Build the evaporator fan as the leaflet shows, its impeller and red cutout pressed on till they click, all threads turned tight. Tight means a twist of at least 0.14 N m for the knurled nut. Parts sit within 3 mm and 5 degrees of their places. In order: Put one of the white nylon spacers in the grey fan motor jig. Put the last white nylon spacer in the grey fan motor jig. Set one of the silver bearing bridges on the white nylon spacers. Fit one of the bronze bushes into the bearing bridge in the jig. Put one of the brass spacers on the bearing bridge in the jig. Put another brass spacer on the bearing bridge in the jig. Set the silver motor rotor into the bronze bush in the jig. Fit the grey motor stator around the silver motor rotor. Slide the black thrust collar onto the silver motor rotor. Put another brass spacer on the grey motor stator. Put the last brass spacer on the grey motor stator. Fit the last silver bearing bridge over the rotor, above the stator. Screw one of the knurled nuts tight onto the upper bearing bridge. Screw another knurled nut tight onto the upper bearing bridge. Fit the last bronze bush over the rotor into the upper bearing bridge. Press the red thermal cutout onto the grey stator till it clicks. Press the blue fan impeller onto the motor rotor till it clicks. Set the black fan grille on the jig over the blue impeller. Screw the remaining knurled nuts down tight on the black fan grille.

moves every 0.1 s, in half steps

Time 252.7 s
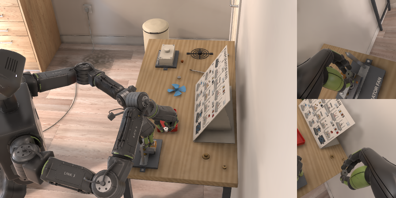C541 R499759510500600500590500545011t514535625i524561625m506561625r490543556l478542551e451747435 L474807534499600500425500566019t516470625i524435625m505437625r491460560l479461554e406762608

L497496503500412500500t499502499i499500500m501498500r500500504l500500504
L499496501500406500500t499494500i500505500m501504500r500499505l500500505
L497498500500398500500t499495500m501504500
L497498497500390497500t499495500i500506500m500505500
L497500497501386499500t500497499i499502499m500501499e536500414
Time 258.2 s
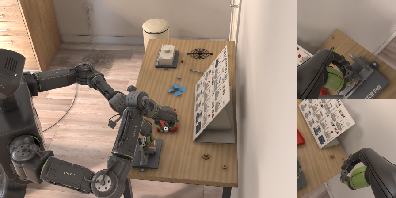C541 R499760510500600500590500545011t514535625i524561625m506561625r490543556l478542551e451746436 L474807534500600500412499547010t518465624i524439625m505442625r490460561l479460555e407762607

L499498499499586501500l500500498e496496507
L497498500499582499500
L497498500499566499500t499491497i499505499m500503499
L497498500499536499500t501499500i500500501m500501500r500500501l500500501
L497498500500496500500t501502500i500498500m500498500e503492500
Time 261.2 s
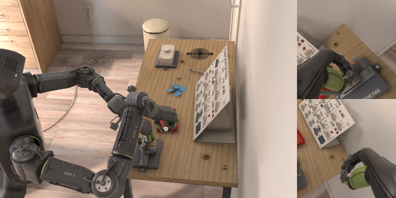C541 R499760510500600500590500545011t514535625i524561625m506561625r490543556l478542551e451746435 L474807534500600499401500516014t515468625i524439625m507440625r490460565l478461559e407765605

L496498499500390500500i500501500m500500499e534500428
L497500497501388499500t501492497i499503498m499503498r500500499l501499499e536494414
L497498500501452499500t502486495i499506498m499506497r500500497l501500497
L497498503501544501500t503483494i499507497m499507497l501500497e490486534
L497496506501598501500t504484495m500507497r500500497l501500497
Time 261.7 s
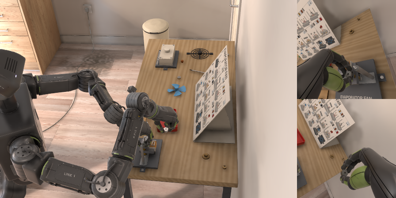C541 R499760509500600500590500545011t514535625i524561625m506561625r490543556l478542551e451746436 L474807534499600500401499486010t516466624i524440625m505441624r490460563l479461557e411764596

L500496506500610500500i499506498r500500497l501500497
L500496503500606500500t500485495r500500497
L500496500499596499500i498508498r500500497l500500498
L500498500499588499500
L499498501499584499500m500505498r500499497l500499498e501492501
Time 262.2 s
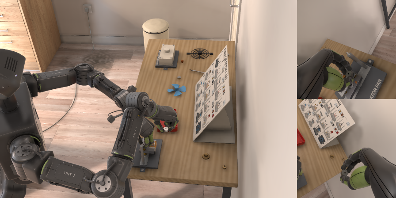C541 R499760510500600500590500545011t514535625i524561625m506561625r490543556l478542551e451746435 L474807534499600501427499569010t517466624i524440625m506442624r491460559l479461554e406763608

L497498503499574499500
L499498501499546499500
Lt498486495r499499499l500499499
hold
hold
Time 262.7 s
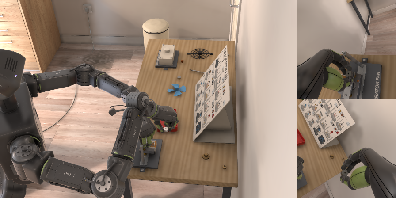C541 R499759510500600500590500545011t514535625i524561625m506561625r490543556l478542551e451747435 L474807534500600500449500586010t516466624i524440625m506441624r490459557l479459552e407763606

L497498500500500500500t499490497i499505498m500504499
L497498500499496501500t500497499i500502499m500501499
L497498500499468501500t500501500i500499500m500499500
L497498500500436500500t500503500i500496500m500497500
L497498500501420499500t501504500i500495500m500496500e499494504
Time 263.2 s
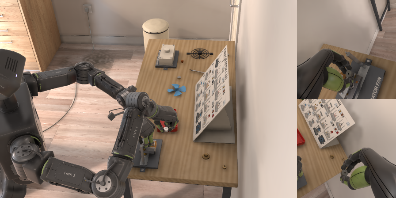C541 R499760510500600500590500545011t514535625i524561625m506561625r490543556l478542551e451747435 L475807534500600500425500566016t516469624i524437625m506439625r490459557l479459552e406761608

L497498500500416500500
L496496499499410501500t499501501i500504501m500503501r500501509l500502508
L496496499500398500500i500503501m500503501
L496498499500390500500t499500500i500505500m500504500
L496500499500386500500t500496499i499502499m500501499
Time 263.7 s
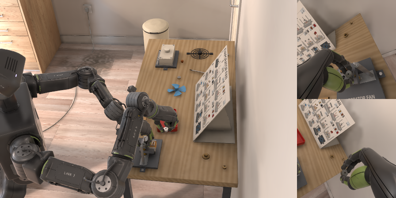C541 R499760510500600500590500545011t514535625i524561625m506561625r490543556l478542551e451746435 L474807534499600499400499492017t515471625i524438626m506439626r490460565l478461559e410762600

L496500499500428500500t500489497i499505498m500504498r500500499l501499499e524500438
L496498502501516499500t501484495i499507497m500507496r500500497l501500497
L496498504501586501500t501487496i499506498m500507497l501500497
L497496506501610501500t501490497i499504499r500500497l501500497e470490571
L499496504500608500500t499488496i499505498m500507497r500500497e475480556
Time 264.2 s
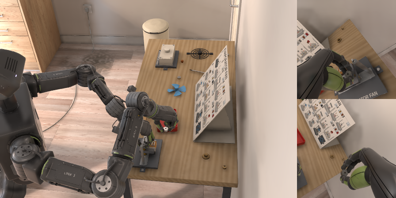C541 R499760510500600500590500545011t514535625i524561625m506561625r490543556l478542551e451746436 L474807534499600500402499521012t517466624i524440625m506439625r490460562l479461556e409762603

L499496504499596499500t499486496i499507498m500508497l501500498
L500496503499590499500r500500497l500500498
L499498504499586499500t498487496l500500498
L497498503497580500500t498488496i499506498m499507497e504506490
L497498503497556500500t499495498i499502499m500503499r500499500
